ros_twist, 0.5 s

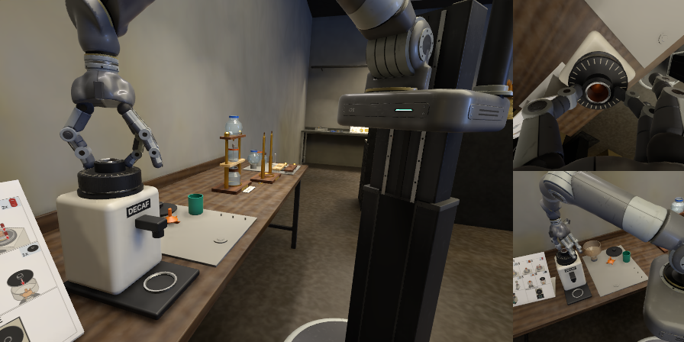R 669 -252 286, 0 0 -100, -98 21 0, 52, tips 0 -40 175, 30 94 176, 0 36 177, -30 95 176. Base. Camera 712 381 388, -54 -81 -21, -84 55 3

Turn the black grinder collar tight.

twist: {linear: {x: 0.000, y: 0.002, z: -0.001}, angular: {x: 0.01, y: 0.00, z: -1.55}}
gripper: {position: 0.037}
thumb: {thumb_x: 0.000, thumb_y: 0.000, thumb_z: 0.000}
index: {index_x: 0.000, index_y: 0.000, index_z: 0.000}
middle: {middle_x: 0.000, middle_y: 0.000, middle_z: 0.000}
ring: {ring_x: 0.000, ring_y: 0.000, ring_z: 0.000}
cmd_vel: {linear: {x: 0.000, y: 0.000}, angular: {z: 0.000}}
